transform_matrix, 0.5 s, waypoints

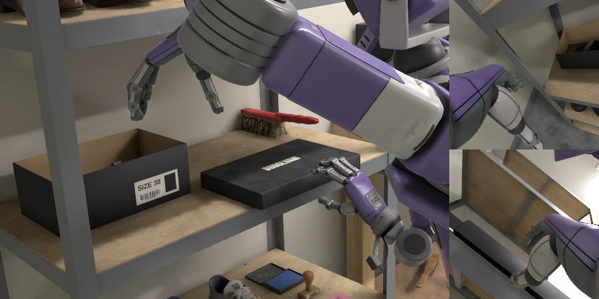R 187 -369 21, 75 -66 -3, 13 10 99, 55, tips 15 12 124, 21 82 125, 4 82 125, -12 82 122. L 420 -25 292, 0 0 -100, -100 0 0, 96, tips 15 12 123, 21 -106 124, 4 -106 125, -13 -107 122. Camera 266 934 537, 9 -95 -31, -100 -7 -7
right matrix: 0.652 0.130 0.747 0.187 0.741 0.096 -0.664 -0.369 -0.158 0.987 -0.034 0.021; gripper: 0.055; thumb: 0.015 0.012 0.124; index: 0.021 0.082 0.125; middle: 0.004 0.082 0.125; ring: -0.012 0.082 0.122
left matrix: 0.002 -1.000 -0.001 0.420 -1.000 -0.002 -0.001 -0.025 0.001 0.001 -1.000 0.292; gripper: 0.096; thumb: 0.015 0.012 0.123; index: 0.021 -0.106 0.124; middle: 0.004 -0.106 0.125; ring: -0.013 -0.107 0.122

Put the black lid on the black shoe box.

right matrix: 0.711 0.067 0.700 0.171 0.703 -0.069 -0.708 -0.399 0.001 0.995 -0.097 0.019; index: 0.021 0.082 0.126
left matrix: 0.002 -1.000 0.000 0.420 -1.000 -0.002 -0.001 -0.025 0.001 0.000 -1.000 0.292
